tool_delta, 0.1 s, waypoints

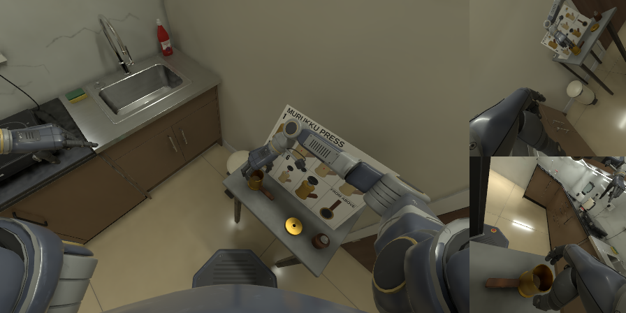R 91 665 345, -2 100 -1, -95 -2 -31, 71, tips 15 4 124, 24 90 125, 6 90 125, -10 40 66, -21 39 59. L -489 479 319, 1 96 28, -89 14 -43, 72, tips 15 12 123, 15 -105 124, 6 -44 75, -9 -40 67, -22 -39 60. Base. Head 0 57. Camera 762, 0 84 54, 100 0 0

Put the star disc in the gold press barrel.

R501500522502500500499t500501500i500500500m500500500r500500499l500500499 L499500501500500500499t500500500i500500501m500501500r499500500l500500500 B500500500 E502499
